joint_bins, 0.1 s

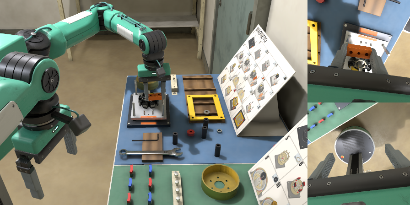R joints 109 40 -80 125 -65 99 -92, 403 -130 285, 0 0 -100, 0 -100 0, 110. L joints 67 85 -65 126 89 -92 -27, 423 422 113, 1 0 -100, -92 -39 -1, 47. Torso joints 577. Base. Camera 730 -471 731, -27 78 -57, 95 31 -2

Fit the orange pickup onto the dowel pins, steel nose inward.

128 128 128 128 128 128 128 255 122 131 124 130 122 136 124 87 128 128 128 128
